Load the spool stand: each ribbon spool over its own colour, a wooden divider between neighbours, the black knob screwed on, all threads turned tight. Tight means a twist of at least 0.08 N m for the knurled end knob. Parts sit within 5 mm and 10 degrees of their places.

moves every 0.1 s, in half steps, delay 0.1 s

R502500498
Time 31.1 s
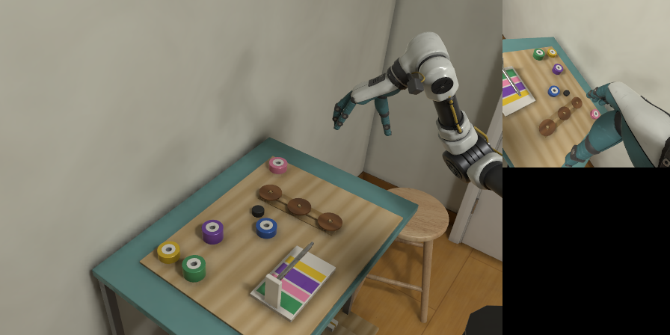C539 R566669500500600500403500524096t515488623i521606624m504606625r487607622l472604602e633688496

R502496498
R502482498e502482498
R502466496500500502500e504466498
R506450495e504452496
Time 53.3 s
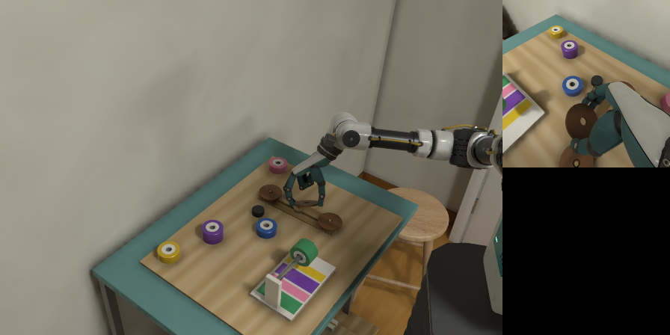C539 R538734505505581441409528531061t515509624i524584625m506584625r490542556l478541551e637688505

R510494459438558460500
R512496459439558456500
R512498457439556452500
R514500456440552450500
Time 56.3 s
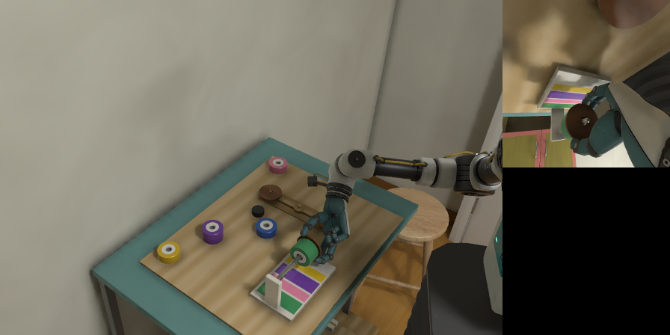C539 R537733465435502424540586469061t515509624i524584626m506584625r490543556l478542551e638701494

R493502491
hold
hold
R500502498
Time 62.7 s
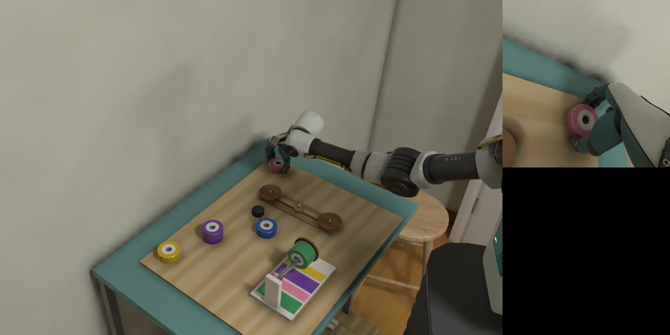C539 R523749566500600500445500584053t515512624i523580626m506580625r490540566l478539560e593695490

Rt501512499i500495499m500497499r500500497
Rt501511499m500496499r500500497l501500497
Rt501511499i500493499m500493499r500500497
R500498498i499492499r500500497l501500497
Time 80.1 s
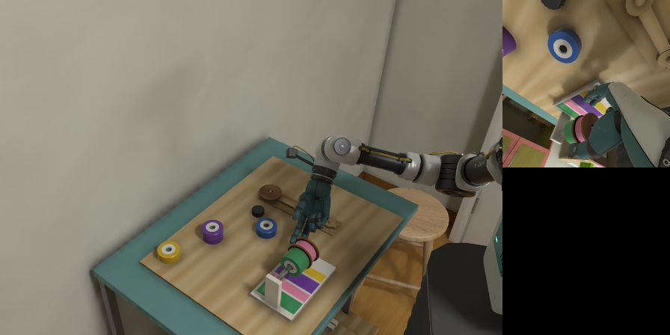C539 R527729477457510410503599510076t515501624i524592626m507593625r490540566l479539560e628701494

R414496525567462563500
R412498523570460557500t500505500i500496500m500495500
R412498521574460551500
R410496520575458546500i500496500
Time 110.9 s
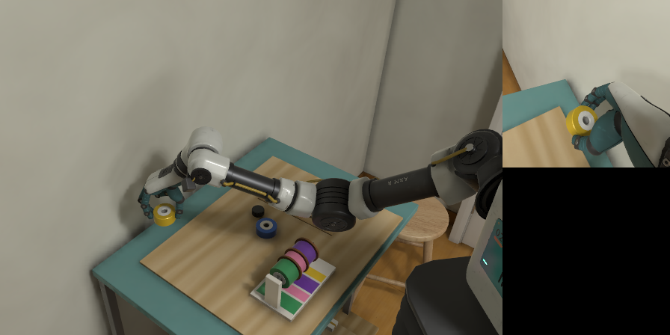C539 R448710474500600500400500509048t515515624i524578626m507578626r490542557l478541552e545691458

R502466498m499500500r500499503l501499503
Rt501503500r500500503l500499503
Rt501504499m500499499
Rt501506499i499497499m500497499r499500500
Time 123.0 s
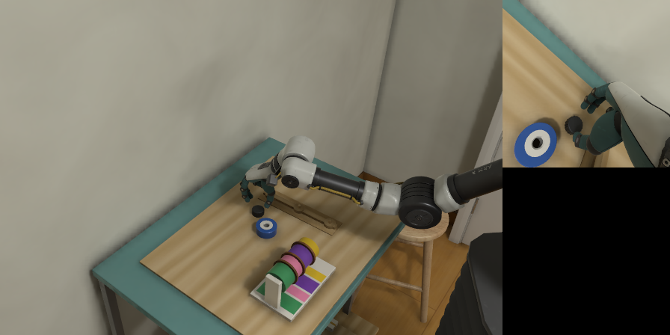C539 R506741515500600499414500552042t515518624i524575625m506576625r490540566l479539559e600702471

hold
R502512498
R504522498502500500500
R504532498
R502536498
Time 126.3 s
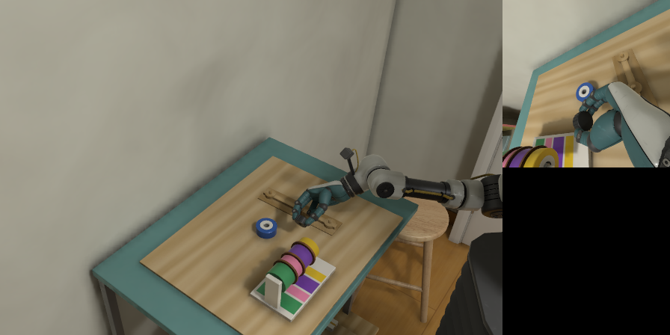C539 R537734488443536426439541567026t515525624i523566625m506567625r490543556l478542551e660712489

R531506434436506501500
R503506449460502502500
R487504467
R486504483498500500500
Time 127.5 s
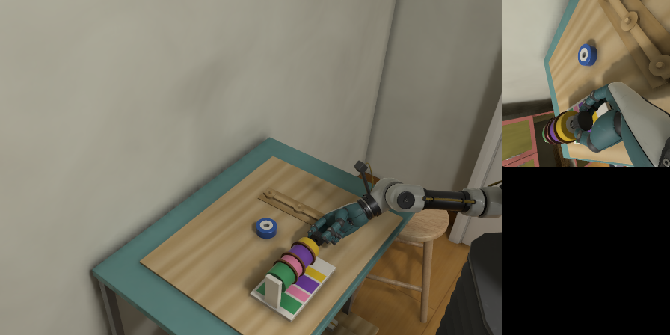C539 R543733473438500421442568545026t515525624i523566625m506567625r490543556l478542551e668713485

hold
R498502496
R495500492500498500500
R493500491
R491502489
R493502491498500496500
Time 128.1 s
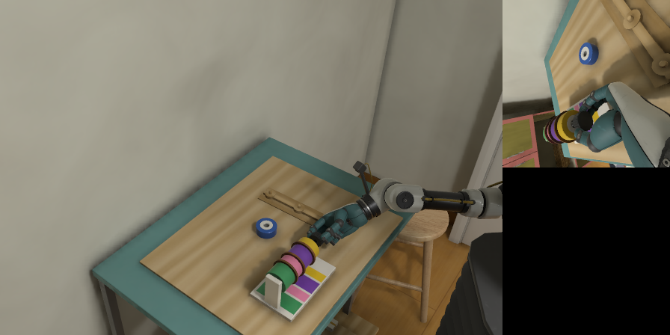C539 R543733472439500421442568545026t515525624i523566625m506567625r490543556l478542551e667713484

R493502493491500489500
R495502494486498479500
R495502494483498476500
R495500494481500476500
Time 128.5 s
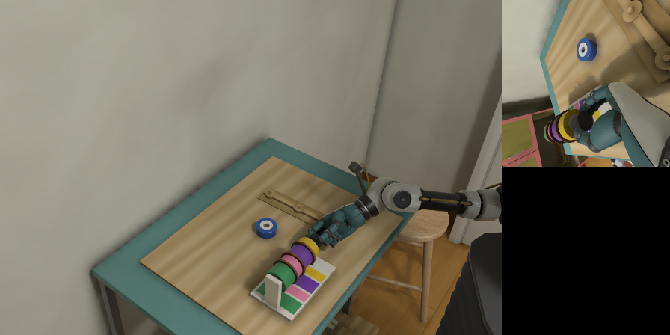C539 R542733470439500420447575540026t515525624i523566625m506567625r490543556l478542551e665714484

R495502494481500476500
R498502496481500476500i500494498
R495502494481500476500t501508499i500496499m499496499
R495502494481500476500
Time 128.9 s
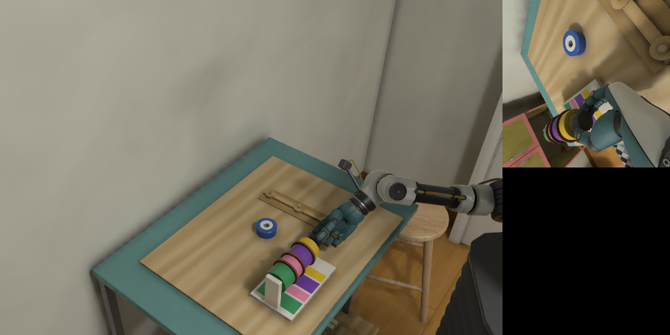C539 R541733470439500420461588529026t515525624i524566625m506567625r490543556l478542551e661713486

R495502494481498476500
R498502496483498476500
R498502496483500476500t500508498
R498502496484500480500t500507498i499496499
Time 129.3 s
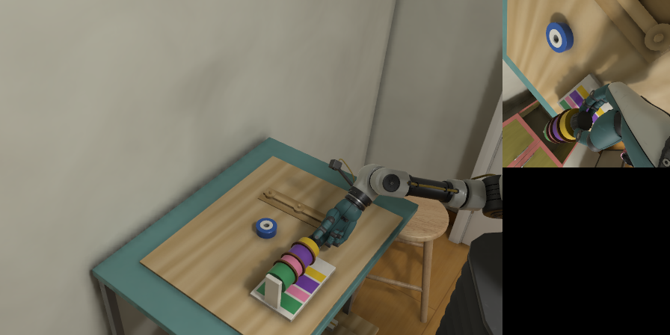C539 R540733469440500420477596517026t516525624i524566625m505567625r490543556l478542551e657713489

R498502496491500487500i499497499m500497499
Rl500500501
R500502496t501509498i499496499m500496498
hold
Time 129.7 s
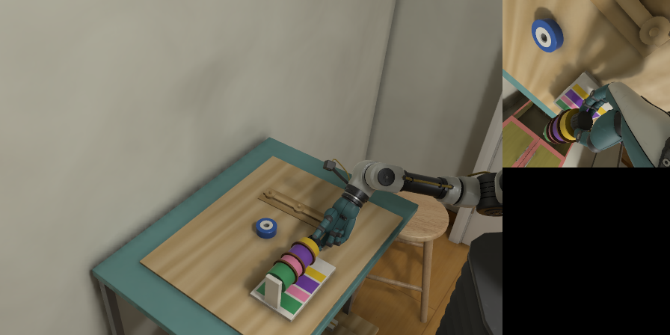C539 R540733469439500420487599510026t516525624i524566625m505566625r490543556l478542551e654712490

R500502496491500491500t501510498i500495499m500495499
R500504496468500459500t500511498m500495499
R498504496446502429500t500512498i499494499l501500500
R498504496437500416500t500509498i499496499m500497499
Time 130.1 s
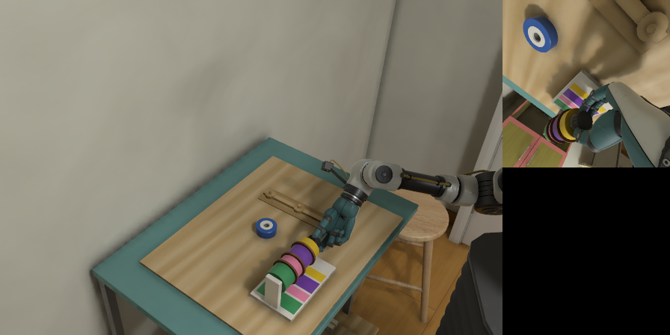C539 R540733469439499421505600495026t516525624i524565625m506566625r490543556l478542551e647711492

R498502496435500414500t500507498i499498499m500498499
R498502496433498413500t501507499
R498502496442498424500t501504500i500499500m500499500
R500502498465500455500t501501500i500499500m500499500
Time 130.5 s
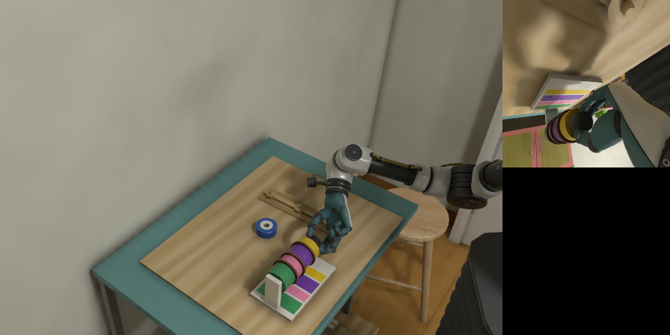C539 R540733469439500421559567454026t515524624i524565625m506566625r490543556l478542551e630707492

R500502496498500498500t500498500i500501500m500501500
R500502496535500545500t500496500i500503500m500503500
R500502498560500576500t500496500i500504500
R502502498570500589500
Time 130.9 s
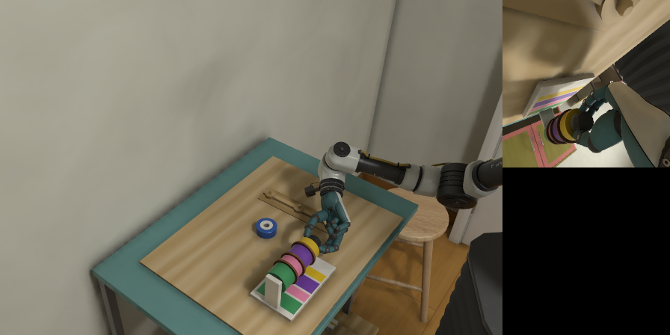C539 R540733469439500421558568455030t515522624i524567625m506568625r490543556l478542551e632708492

R500500498572500593500t500501500i500503500m500503500r500499502l500499501
R500500498572502593500t500501500r500498506l500499503
R500500498572502593500i500502500r500499504l500499503
R500502498572502593500m501501500r500498506l501498506
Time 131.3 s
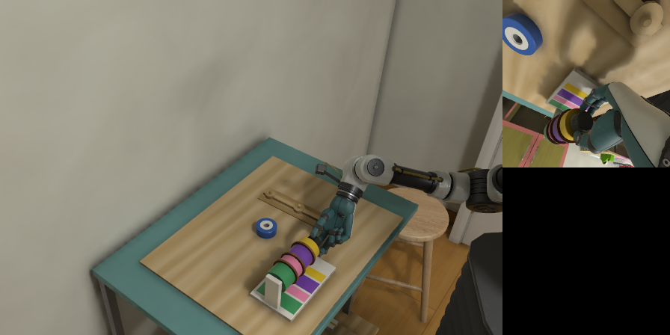C539 R540733469439500421500600499035t515521624i524571625m506571625r490542558l478541552e650712491

R500502498572502591500
R500502498562502578500l501499504
R498504500553502569500r500500502
R498506500544502556500t500505500i500496500m500495500r500500502
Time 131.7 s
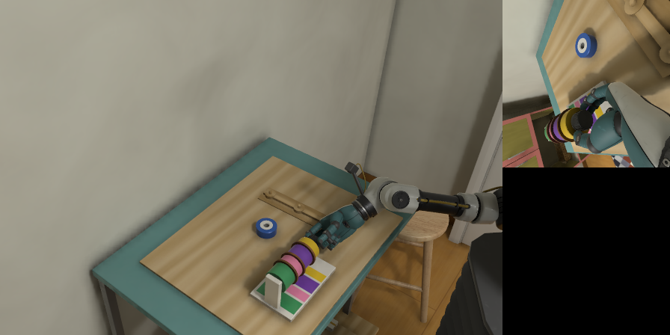C539 R540732468439500421444571543036t515521624i524572625m507572625r490540564l479539558e664716480

R498506500525502532500
R500504498502502504500t500505500i500496500
R500502498477500472500t500506499i499498500m500498499r500500499
R498502498461500450500t501515496i499494498m499494497r500500497l500501498
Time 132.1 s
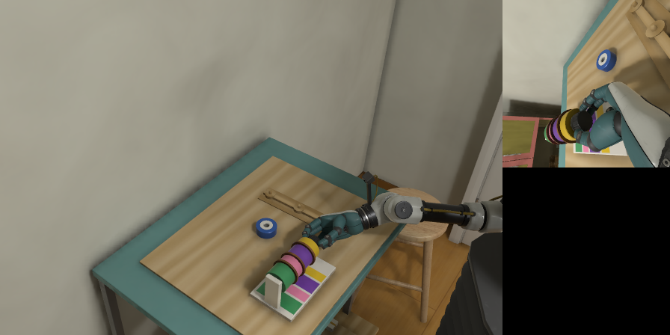C539 R540733469438500421430546555029t515524624i524569625m507569626r490540566l479539559e667717476

R498502498451500437500t502519494i498491497m499490496l501500497
R498504498440500424500t502516495i499492498m500492497r500500497l501500497
R498504500432498411500t502517495i499491498m500491497r500500497l501500498
R498504500428498405500m500492498r500500497l500500498
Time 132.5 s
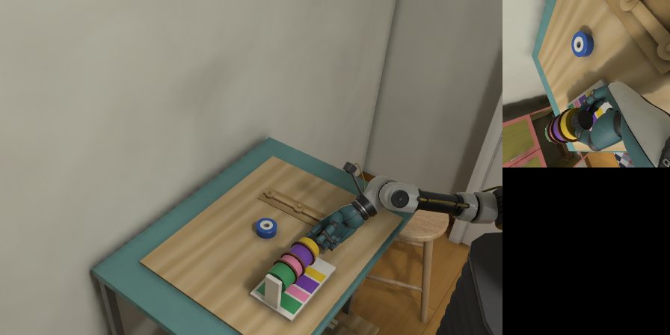C539 R540733468438499421465590526025t515527624i524568625m506567624r490540562l479539556e658714486

R498504500428498405500r500500497l500500498
R500504500426498405500t503517496i499493499m500494498r500500497l500500498
R500504500426498405500t503515496i499494499l500501498
R500504500426498405500t503514497i499495499m500495499r500501498l500501498
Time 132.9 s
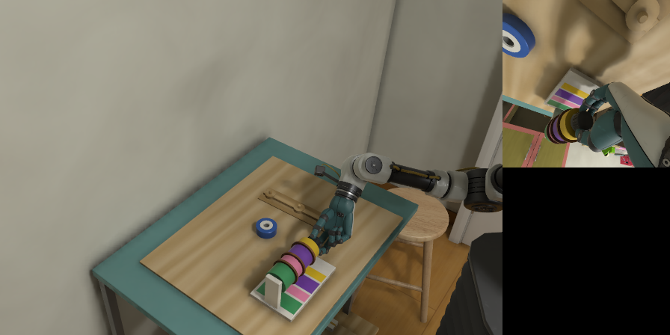C539 R540733469438500422523596482025t514526624i524567625m506566625r490540559l479539554e644710492

R500502498435498416500t502509498i499497499m500497499l500500499
R500502498463498452500t501502500i500499500m500499500r500500501l500499501
R500502498498500496500t500499500i500502500m500501500
R500504498533500543500t501496500i500503500m500503500
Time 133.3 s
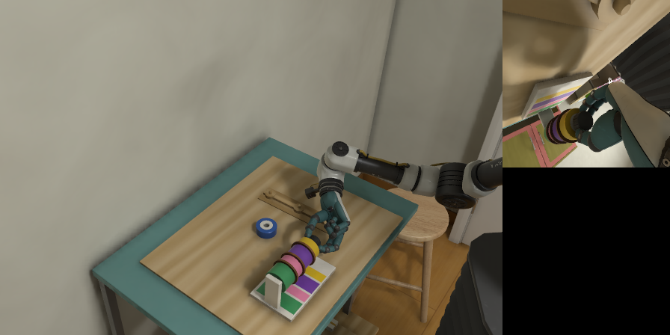C539 R540733469439500421566555449027t513525624i524567625m506567625r490540558l479540553e629707492

R500504498558500574500i500503500
R500502498570500589500
R500500498574500595500
R500500498572500593500
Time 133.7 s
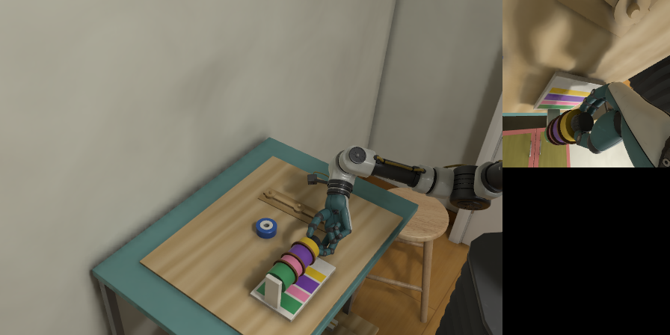C539 R540733469439500421525595481034t514521624i524571625m506570625r490540559l479539553e646711492

R500500496572500593500
R500500496572500595500i500501500m500501500r500500502l501500502
R500500498570502589500m500502500r500500503
R500502498563502580500t501500500r500500503l500500502
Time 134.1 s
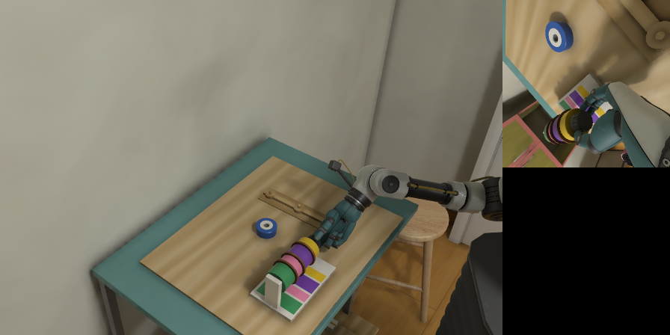C539 R540733469439500420461587530035t514521624i524571625m506571625r491540560l479539555e662715483

R500504498554502571500i500501500r499501503l500500502
R498506500544502556500t501505500i500496500m500495500r499500504l500500504
R498504500525502532500
R498504498502502504500r500500502
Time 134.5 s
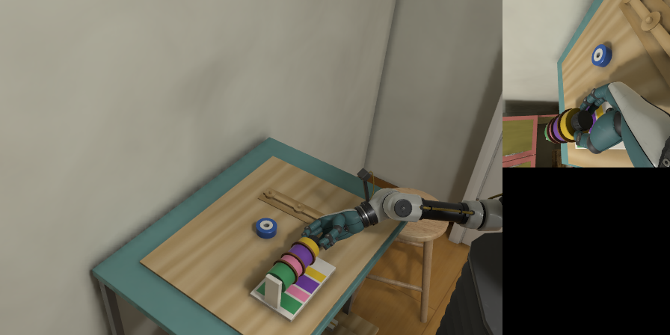C539 R540733469439500421431549553033t515522624i524571625m506571625r490540564l479539558e666717477

R500504498477500472500t500504499m500499499
R498502498461500450500t501512497i499496499m500496498r500500498l500501498
R498502498451500435500t502519495i498492498m500492497r500500497l501500497
R498504498440500422500r500500497l501500497
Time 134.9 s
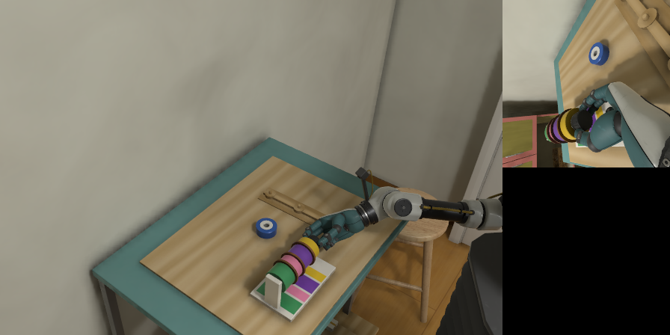C539 R540733468439500421439563547027t515525624i524568625m506568625r490540565l479539559e665717478

R498504500431500413500t502518495i499490497m500491497r500500497l501501498
R498506500428498407500i499491498r500500497l501500498
R498504500428498403500t501517496i499493498m500493498r500500497l500500498
R500504500428498405500t502516496m500494498r500500497l500500498
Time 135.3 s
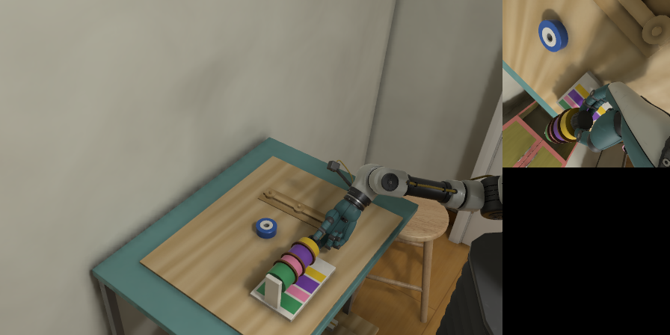C539 R540733468438499422489599507025t515525624i524566625m506566624r490540561l479540555e654713489

R500504498426498405500t502515497i499496499m500495499r500501497l500500498
R500504498426498405500t503513497i499497499m500496499l500501498
R500502498435498414500t502509498i500498499m500497499r500500499
R500502498463498452500t501502500i500499500m500499500r500499501l500500501
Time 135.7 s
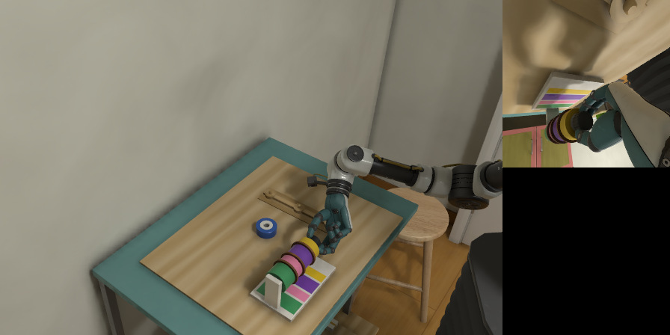C539 R540733469438500422551575459026t513525624i523566625m506566625r490541558l479540553e635708493

R500502498495498494500t500498500i500501500m500501500
R500504498533500543500t501496500i500503500m500503500
R500502498558500574500i500503500
R502500498572500591500t500498500
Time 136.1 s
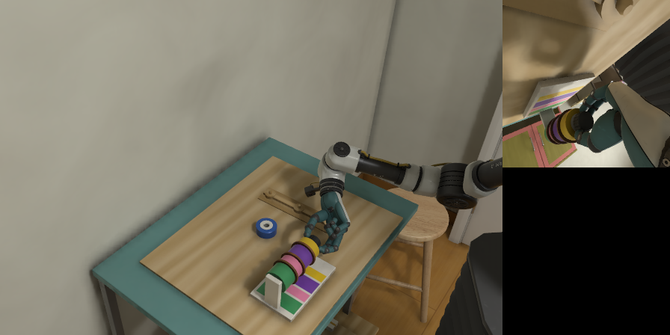C539 R540733469438500421558567454030t514522624i524568625m506568625r490540559l478540554e632708492

R502500498572500593500i500501500m500502500r500500501
R500500496572500593500i500502500r500500502l500500502
R498500496572500593500t501501500m500502500r500499503l500500503
R498500496574500595500r500500502l500500503
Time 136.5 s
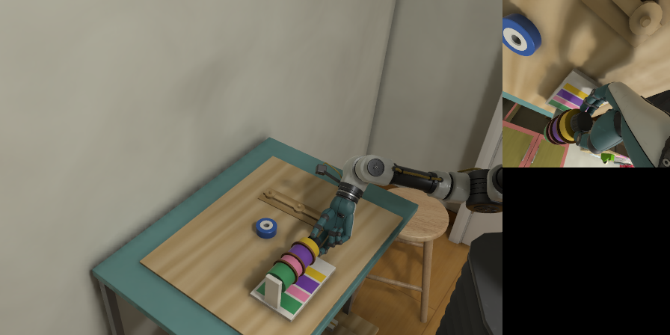C539 R540733469439500421501600499035t514521624i524570625m506571625r490540560l478540554e650712491

R500502498570502591500i500501500r500500502l500500503
R500504498563502582500r500500502
R500504500556502573500r500500502
R500506500544502556500t500505500i500496500m500495500r500501503l501499502
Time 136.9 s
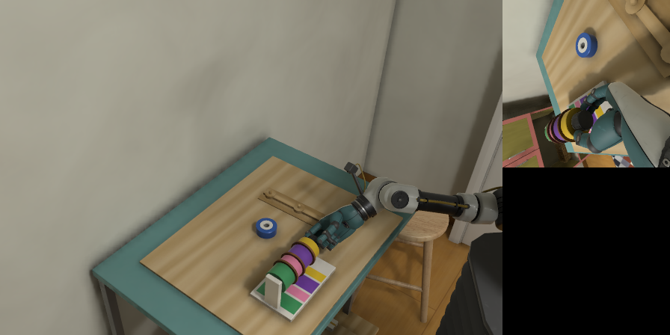C539 R540732468439500420443570543035t515521624i524572625m506572625r490539563l478540558e664716480

R500504500523502532500
R498504498
Rt501505499m500498499
R498502498500500500500t501515496i499494498m500494497r500500497l500500498
